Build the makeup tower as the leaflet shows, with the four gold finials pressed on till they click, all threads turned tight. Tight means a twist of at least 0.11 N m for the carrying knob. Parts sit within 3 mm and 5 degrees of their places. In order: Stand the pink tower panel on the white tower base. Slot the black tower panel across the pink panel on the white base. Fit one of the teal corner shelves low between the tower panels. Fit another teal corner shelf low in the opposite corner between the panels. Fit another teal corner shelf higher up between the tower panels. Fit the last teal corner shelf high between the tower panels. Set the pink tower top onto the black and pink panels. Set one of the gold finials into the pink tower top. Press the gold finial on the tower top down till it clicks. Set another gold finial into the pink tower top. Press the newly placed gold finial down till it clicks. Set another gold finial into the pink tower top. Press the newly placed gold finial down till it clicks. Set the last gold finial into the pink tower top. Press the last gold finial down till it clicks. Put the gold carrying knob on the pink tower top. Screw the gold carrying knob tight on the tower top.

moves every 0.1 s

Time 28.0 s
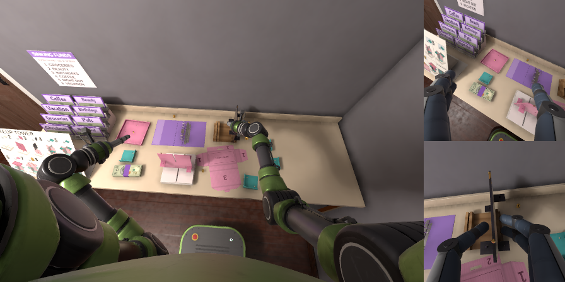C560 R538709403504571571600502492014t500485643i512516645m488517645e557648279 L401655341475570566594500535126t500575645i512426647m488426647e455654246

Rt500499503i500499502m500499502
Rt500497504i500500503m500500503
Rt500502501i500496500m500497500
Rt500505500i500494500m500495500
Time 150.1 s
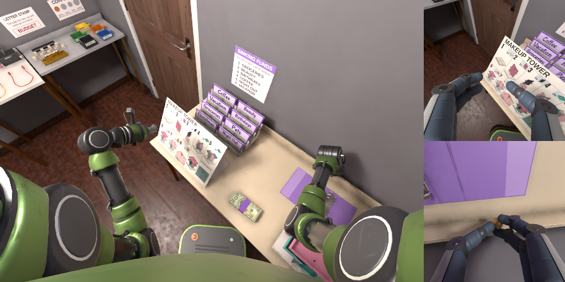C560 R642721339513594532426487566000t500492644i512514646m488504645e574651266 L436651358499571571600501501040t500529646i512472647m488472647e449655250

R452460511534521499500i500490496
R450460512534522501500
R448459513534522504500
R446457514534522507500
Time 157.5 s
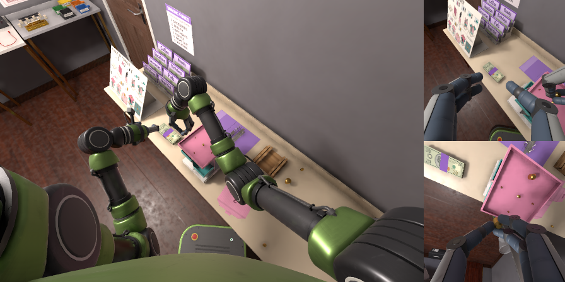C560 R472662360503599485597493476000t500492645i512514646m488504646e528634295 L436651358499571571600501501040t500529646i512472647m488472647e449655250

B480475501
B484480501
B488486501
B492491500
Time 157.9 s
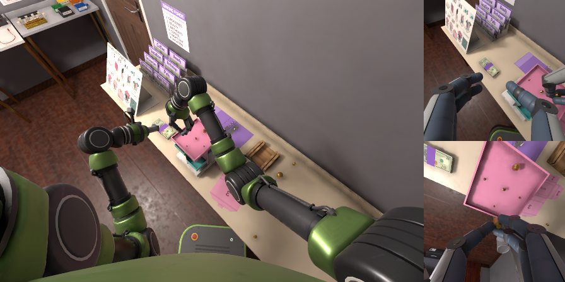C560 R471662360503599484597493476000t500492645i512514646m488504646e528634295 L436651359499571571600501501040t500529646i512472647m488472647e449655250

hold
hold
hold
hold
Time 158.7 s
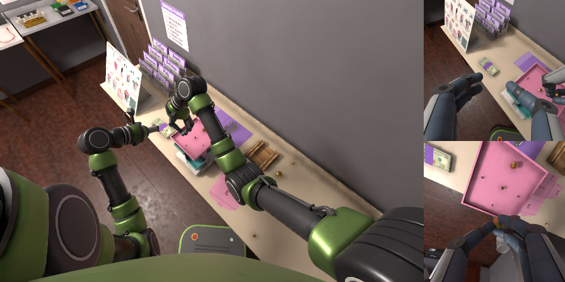C560 R472662359503599484597493476000t500492645i512514646m488504646e529635294 L437651358499571571600500501040t500529646i512472647m488472647e450655250

hold
hold
hold
R499511494 L491506496500497500500
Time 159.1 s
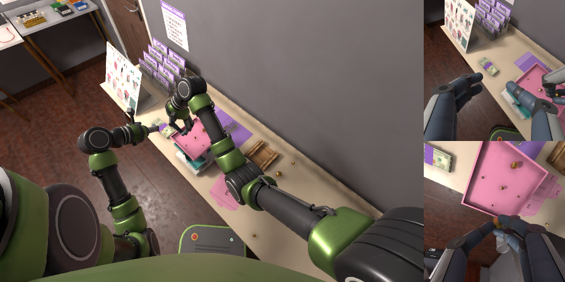C560 R472662359504599484597493476000t500492645i512514646m488504646e529634294 L437652358499571570600500501040t500529646i512472647m488472647e450655249

R498523489500501500500 L480514492500494500500
R496537483500502500500 L466523488500490500500
R495543482 L458529485501487500500
R496542485501502501500 L454532484501486500500
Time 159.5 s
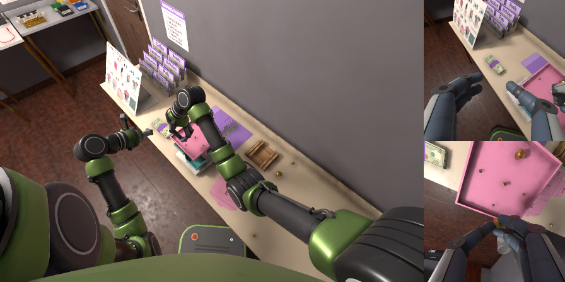C560 R470672355504599484597493475000t500492645i512514646m488504646e530638289 L427658355493571570599500510040t500529646i512472647m488472647e452655246

R498536491 L455531485500486500500
R500523496 L462526487500488500500
R501511498500500500500 L471520490500490501500
R501503499 L483512493
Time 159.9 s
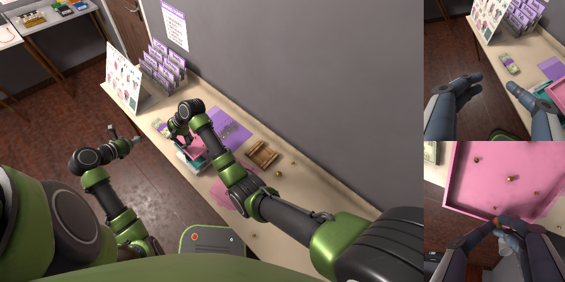C560 R470681354503599485596493474000t500492645i512514646m488504646e531640286 L413667351483571569597499524040t500529646i512472647m488472647e456654243

L492505496
hold
hold
hold
Rt500505497i500491497
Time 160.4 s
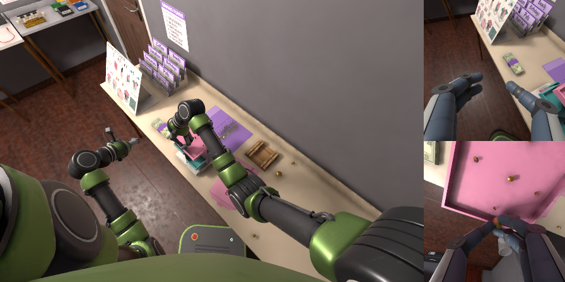C560 R470682354503599484596493474000t500492645i512514646m488504646e531640286 L411669351481570568596500527040t500529646i512472647m488472647e456654243

hold
hold
hold
hold
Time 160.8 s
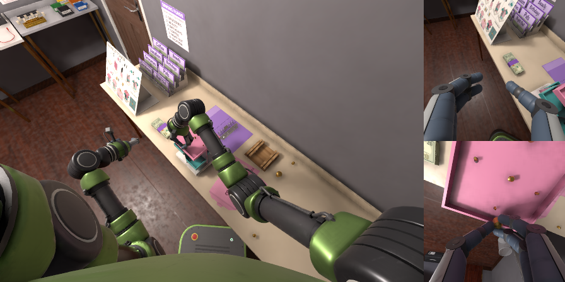C560 R470682354503599484596493474000t500492644i512514646m488504646e531640286 L411669351481570568596500527040t500529646i512472647m488472647e456654243

hold
hold
Ri500490496
hold
hold
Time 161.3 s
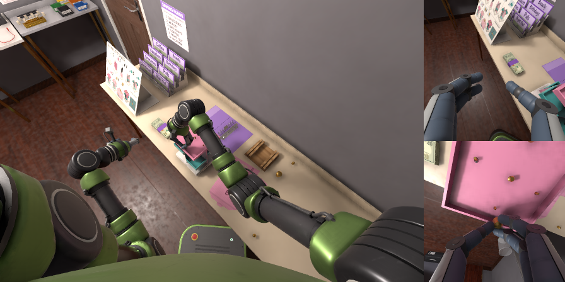C560 R470682354503599484596493474000t500492644i512514646m488504646e531640286 L411669351481570568596500527040t500529646i512472647m488472647e456654243

R502501504500500499500
R503503509
R503505512500500498500
R503506511
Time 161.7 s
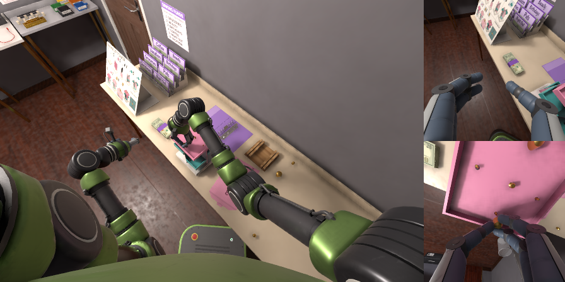C560 R470683357505599484596491474000t500492644i512514646m488504646e531639288 L411669351481570568596500527040t500529646i512472647m488472647e456654243

R502504507
R502503503
R501503500
R501503499
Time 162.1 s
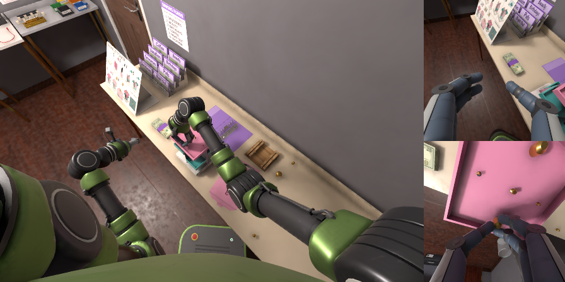C560 R470684358505599484596491474000t500492644i512514646m488504646e530638289 L411669351481570568596500527040t500529646i512472647m488472647e456654243

hold
Rt500506497m500503501
Rt500507497i500490496 L501499500
Rt500508497i500489496m500502501
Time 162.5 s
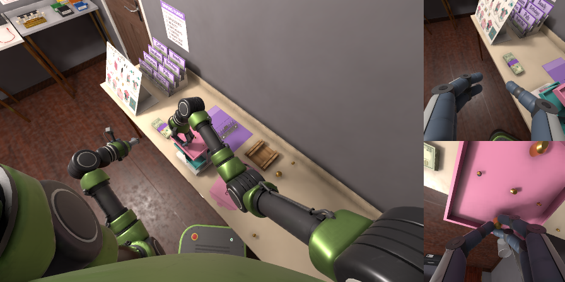C560 R470684358505599484596491474000t500492644i512514646m488504645e530638290 L411669351481570568596500527040t500529646i512472647m488472647e456654243

hold
hold
R502500498
R502498498
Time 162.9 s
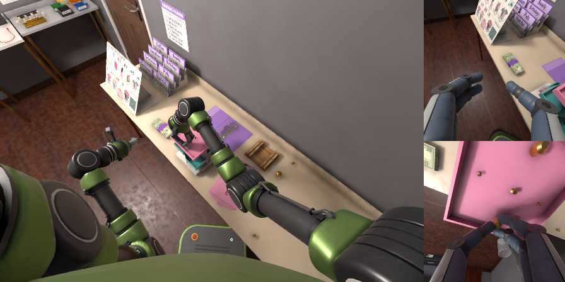C560 R470684358505599484596491474000t500493644i512514646m488504645e530638290 L411669351481570568596500527040t500529646i512472647m488472647e456654243

hold
R501499498
Rt500504498i500491497m500503501
R500500497
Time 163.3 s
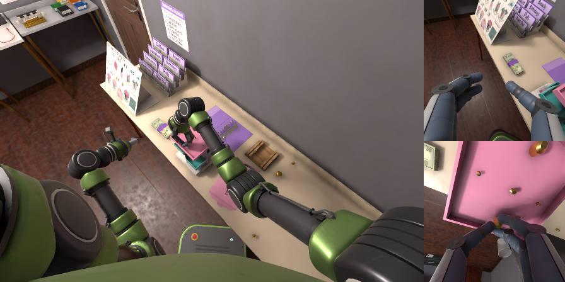C560 R470684358505599484596491474000t500493644i512514646m488505646e530638289 L411669351481570568596500527040t500529646i512472647m488472647e456654243

R500502498
R501503498i500489496
Ri500490496
Rt500505498
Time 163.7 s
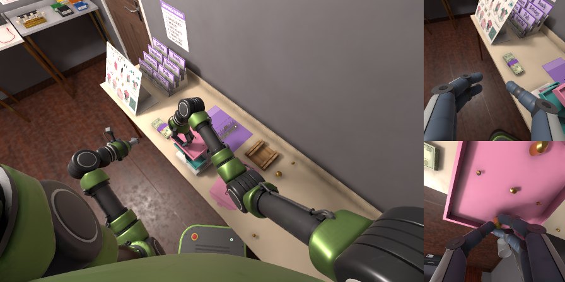C560 R470684358505599485596491474000t500492644i512514646m488504645e530638289 L411669351481570568596500527040t500529646i512472647m488472647e456654243

Rt500507497i500489496m500502501
hold
hold
R501500499
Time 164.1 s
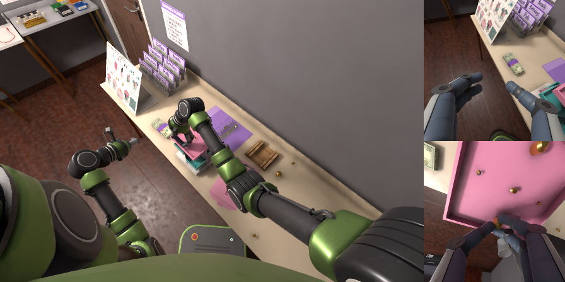C560 R470684358505599484596491474000t500493644i512514646m488504645e530638289 L411669351481570568596500527040t500529646i512472647m488472647e456654243

R501498499
R501498500
R502499501
Rt500504499i500491497m500503501
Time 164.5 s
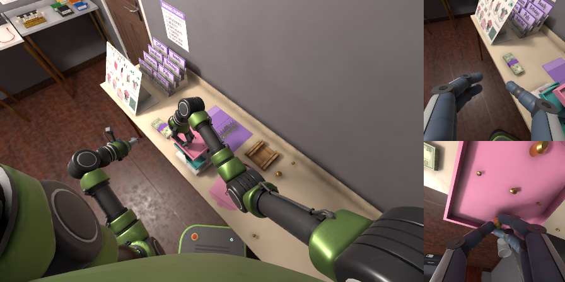C560 R470684358505599484596491474000t500493644i512514646m488505645e530638289 L411669351481570568596500527040t500529646i512472647m488472647e456654243

R502500500
R501501499
R501503499t500504498i500489496
Ri500491497
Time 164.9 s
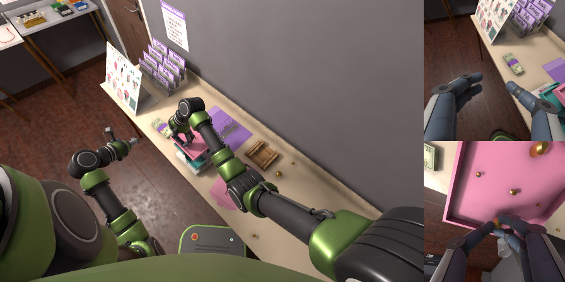C560 R471685358505599484596491474000t500493645i512515646m488505645e530638289 L411669351481570568596500527040t500529646i512472647m488472647e456654243

hold
hold
hold
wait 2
R501501499t500507497i500487495m500501501
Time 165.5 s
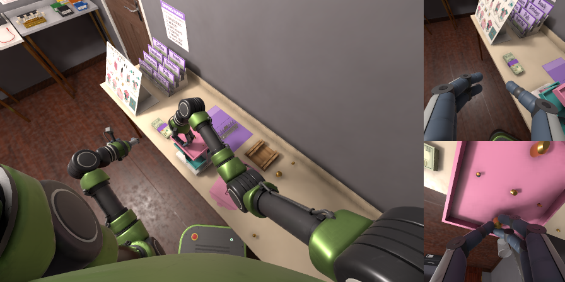C560 R471685358505599484596491474000t500493644i512515646m488505645e530638289 L411669351481570568596500527040t500529646i512472647m488472647e456654243

R501502499t500508496i500488495m500499499
R501503499t500503499i500496499m500499500
Rt500499500i500501500m500501500
Rt500497500i500502500m500503500
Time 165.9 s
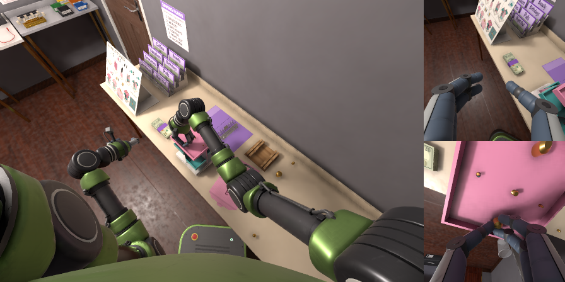C560 R470686358505599484596491474001t500492644i512515646m488504645e530638289 L411669351481570568596500527040t500529646i512472647m488472647e456654243

Rt500496500i500503500m500505500
Rt500495500i500504500m500506501
Rt500490501i500509500m500516502
R501499499t500491501i500509500m500517502
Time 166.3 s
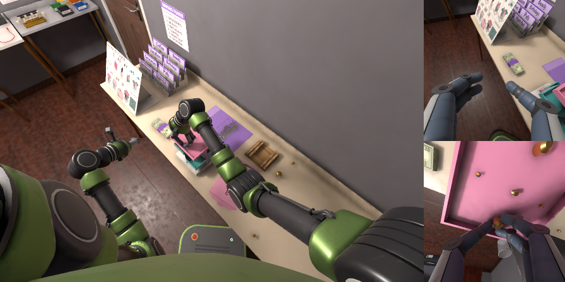C560 R471686358505599484596491474012t500486645i512520647m488511645e530638289 L411669351481570568596500527040t500529646i512472647m488472647e456654243

Rt500493501i500504500m500516501
Ri500498500m500505500
R501498499501500500500t500497500i500495500m500499500
R501493498506500501500i500495500m500496500
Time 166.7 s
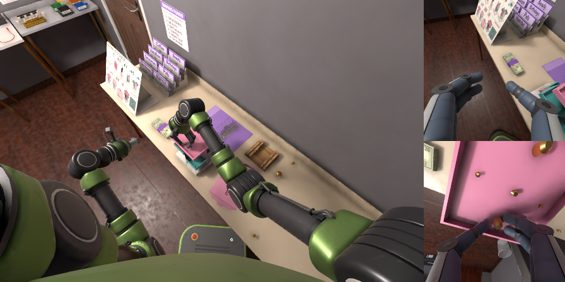C560 R471686358505599484596491474026t500480645i512523647m488523646e530638289 L411669351481570568596500527040t500529646i512472647m488472647e456654243

R502487497511500503500t500499500i500497500
R507484495513501504500
R513485494512501504500
R519491494
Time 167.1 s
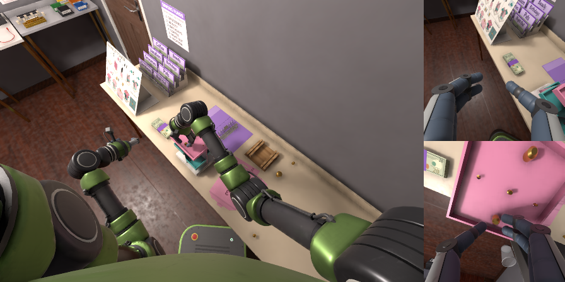C560 R472682358502600497596498473025t500478645i512520647m488520646e534643283 L411669351481570568596500527040t500529646i512472647m488472647e456654243

R521496494
R516499496
R509500497
hold
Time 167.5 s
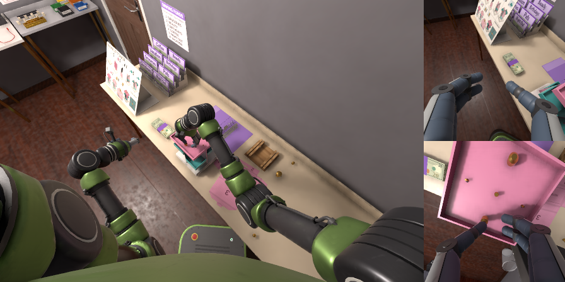C560 R477681357501600500596499472024t500478645i512520647m488520646e537645280 L411669351481570568596500527040t500529646i512472647m488472647e456654243

hold
L501499498
hold
hold
R501499499
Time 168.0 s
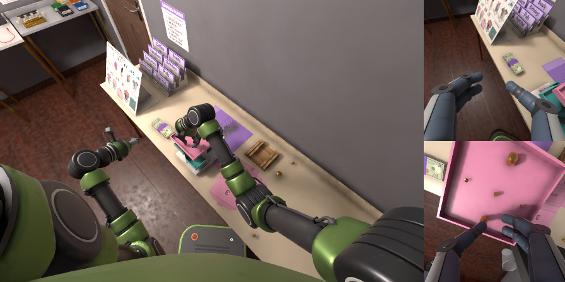C560 R477681356501600500596499472024t500478645i512520647m488520646e537645280 L411669351481570568596500527040t500529646i512472647m488472647e456654243

hold
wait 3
R501502499501499501500
R501505499
R502507498
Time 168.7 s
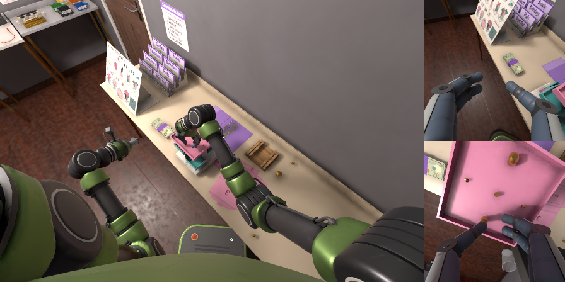C560 R477681357500600500596500473024t500479645i512520647m488520646e537645279 L411669351481570568596500527040t500529646i512472647m488472647e456654243

R502509498
R503511498
R504514498
R505516498
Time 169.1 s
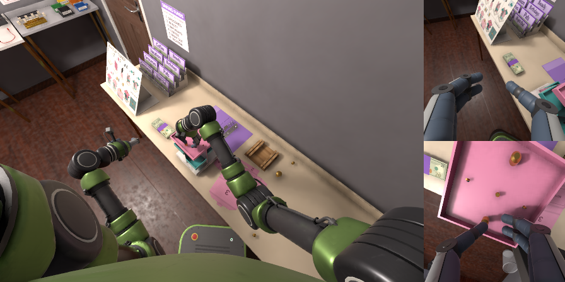C560 R477682357498600502596502473022t500481644i512520647m488520646e538646280 L411669351481570568596500527040t500529646i512472647m488472647e456654244

R505517498t500498502
R505517498
Rt500497503
Rt500496503
R506516498t500495504
Rt500494504
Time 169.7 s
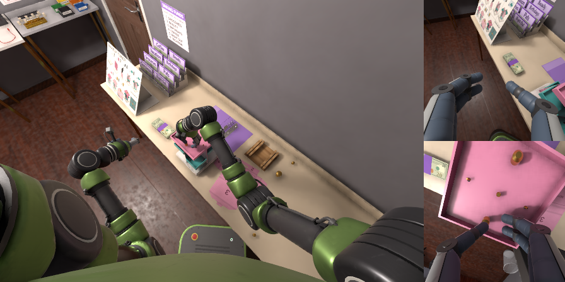C560 R477682358497600502596504473021t500482644i512520647m488520646e538646280 L411669351481570568596500527040t500529646i512472647m488472647e456654244

hold
R506506498499500498500t500493504
R506488499500501499500t500493504
R518479499501503500500t500492504i500501500m500501500
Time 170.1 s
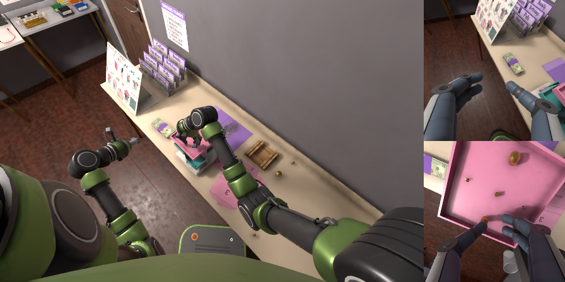C560 R478682357497600502596504473025t500478647i512520647m488520646e539646279 L411669351481570568596500527040t500529646i512472647m488472647e456654244

R537478500501506500500
R557484499501510499500t500501498i500502500m500502500
R571493497501512498500t500503497
R576497498502513498500i500502500m500502500
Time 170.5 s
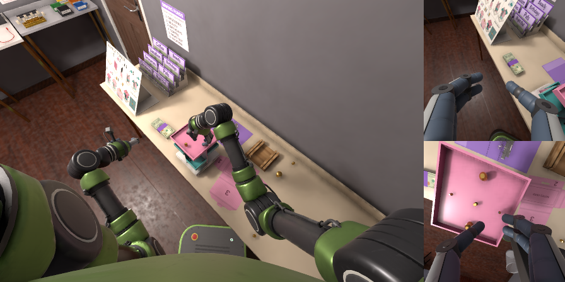C560 R493676356497600504593504465029t500475647i512522647m488521646e545649274 L411669351481570568596500527040t500529646i512472647m488472647e456654242

R577499499502513498500
R576500500501513498500t500499499i500502500m500502500
R576501500501513498500
R576502499501513498500t500498500i500502500m500502500
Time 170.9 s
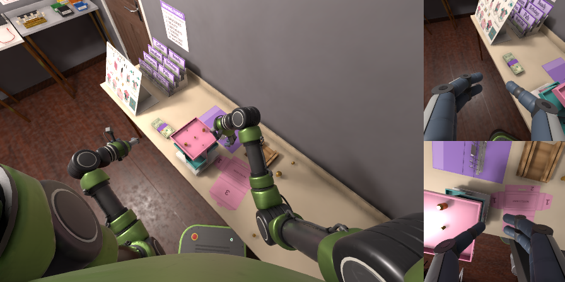C560 R518676357499600505587503451031t500476645i512523647m488523647e553652267 L411669351481570568596500527040t500529646i512472647m488472647e456654243

R576505499501513498500
R575509499501514498500t500498500i500502500m500502500
R574514499501514498500
R573520499501514498500
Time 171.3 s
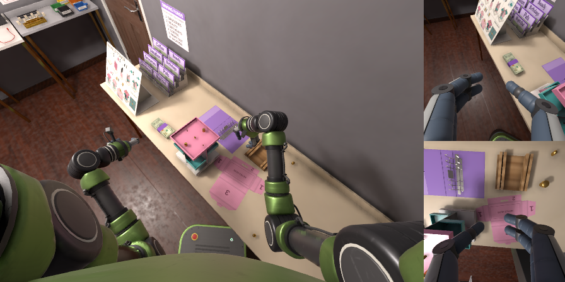C560 R543679357502600507579503438035t500474645i512525647m488525647e558653261 L411669351481570568596500527040t500529646i512472647m488472647e456654243

R571526499501513498500t500499500i500501500m500501500
R569531500501513497500m500501500
R567535500501513497500
R566537500501514497500
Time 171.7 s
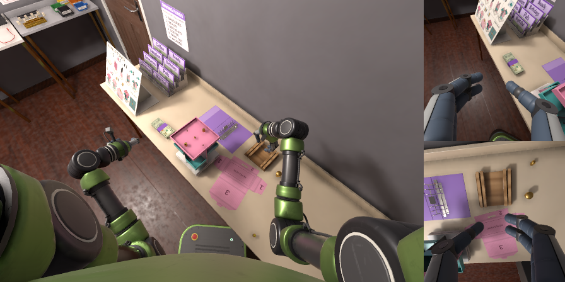C560 R566688357505600507568502427036t500473645i512526647m488526647e561654258 L411669351481570568596500527040t500529646i512472647m488472647e456654243

R565538500501514498500
R565539499501513498500t500499500i500501500m500501500
R564539500501513497500
R564539500501513497500t500498500m500501500
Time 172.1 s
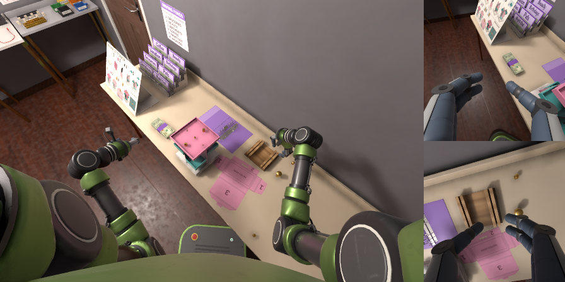C560 R588701357507600506556501417037t500472645i512527647m488527647e564654258 L411669351481570568596500527040t500529646i512472647m488472647e456654243

R564539500501513497500t500499500i500501500m500501500
R563540500501513498500t500499500i500501500
R560541500501512498500
R548543499501510498500
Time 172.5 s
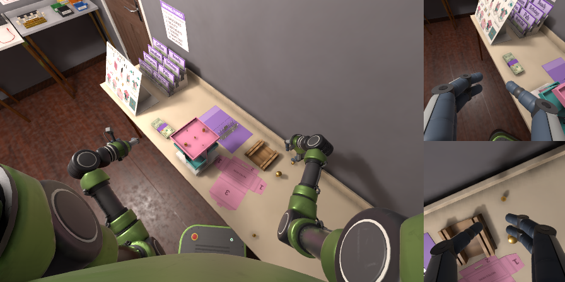C560 R609715357510599506544501410039t500471645i512527647m488527647e569652263 L411669351481570568596500527040t500529646i512472647m488472647e456654243

R530543499
R513535499
R504521499
hold
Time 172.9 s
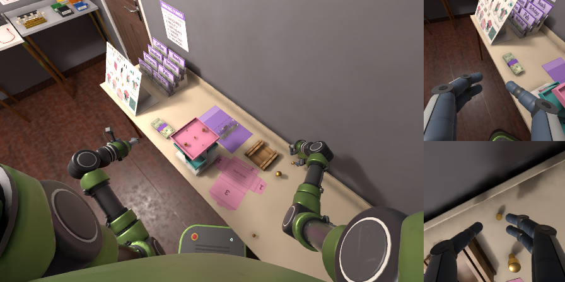C560 R616727357512599505539500408039t500471645i512528647m488528647e572651267 L411669351481570568596501527040t500529646i512472647m488472647e455654243

hold
hold
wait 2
R499500499500501500500
hold
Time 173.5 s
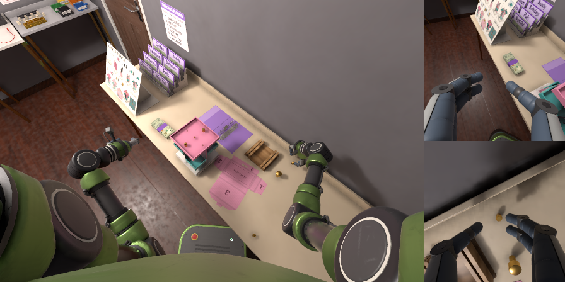C560 R617728357512599506539501408039t500471645i512528647m488528647e572651267 L411669351481570568596500527040t500529646i512472647m488472647e456654243

hold
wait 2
R500499500
R501504498t500502500i500498500m500498500
R502514494500500499500t500505499i500495499m500496499
